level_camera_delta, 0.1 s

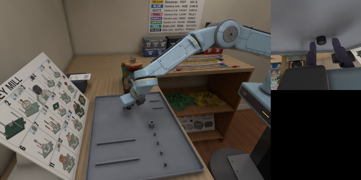R -15 424 595, -29 88 38, -79 0 -61, 35. Camera 451, 0 50 86, 100 0 0

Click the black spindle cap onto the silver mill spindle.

R496507502500500500500
